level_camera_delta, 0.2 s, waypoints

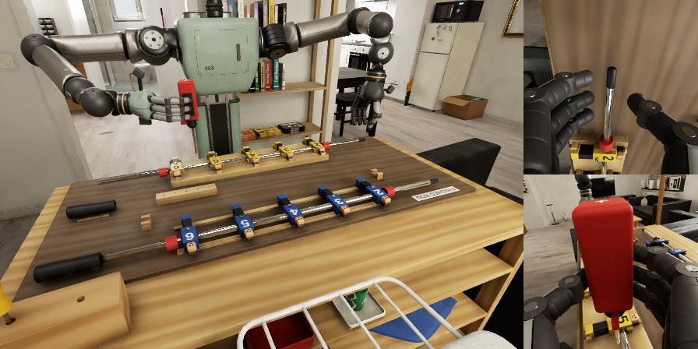R -217 195 781, 99 8 13, 13 1 -99, 35, tips 0 -27 144, 23 25 147, 0 26 147, -23 26 147. L 371 314 974, -7 100 -2, 33 0 -95, 34, tips 0 27 145, 23 -25 146, 0 -25 147, -23 -25 146. Base. Camera 424, -1 47 88, 100 2 0

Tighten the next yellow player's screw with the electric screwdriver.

R540495515499502499485t500538482i500476491m500476491r500475491 L501501500500499501501t500500500i500499500m500499500r500499500 B500500500
